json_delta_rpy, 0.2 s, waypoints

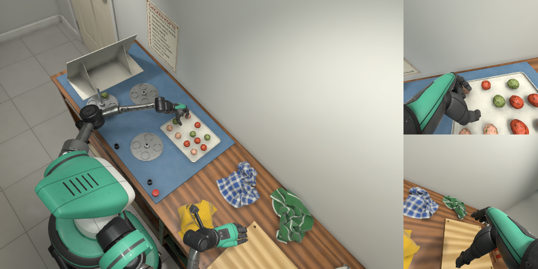R 378 -387 304, 21 -11 -97, 88 -41 24, 96, tips 15 -12 123, 21 106 124, 4 106 125, -13 107 122, -28 104 102. L 673 202 102, 10 -35 -93, -96 -29 0, 33, tips 15 -14 124, 15 -80 125, 7 -44 74, -10 -40 66, -21 -39 60. Base. Camera 67 -382 1354, 42 31 -85, 74 -66 13

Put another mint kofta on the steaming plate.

{"right": {"position": {"x": 0.0, "y": -0.2, "z": 0.1}, "rotation": {"roll": 0.1, "pitch": 0.0, "yaw": 0.0}, "thumb": {"thumb_x": 0.0, "thumb_y": 0.1, "thumb_z": 0.0}}, "left": {"position": {"x": 26.9, "y": -64.5, "z": -8.3}, "rotation": {"roll": -2.1, "pitch": -1.1, "yaw": 3.5}, "thumb": {"thumb_x": 0.1, "thumb_y": -0.2, "thumb_z": 0.0}, "index": {"index_x": 0.0, "index_y": 0.3, "index_z": 0.0}, "middle": {"middle_x": 0.0, "middle_y": 0.0, "middle_z": 0.1}, "ring": {"ring_x": 0.0, "ring_y": 0.0, "ring_z": 0.1}, "little": {"little_x": 0.2, "little_y": 0.2, "little_z": -0.7}}, "base": {"forward": -0.1, "left": 0.1, "turn_left": 0.0}}
